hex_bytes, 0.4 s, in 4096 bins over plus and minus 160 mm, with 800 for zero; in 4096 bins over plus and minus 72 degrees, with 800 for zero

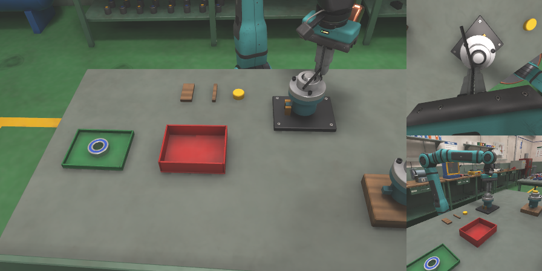R 239 524 691, 1 100 1, -78 0 62, 4. Camera 662, -5 73 68, 100 7 0

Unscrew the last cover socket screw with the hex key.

7FA7EC7B17FD80050DFF0
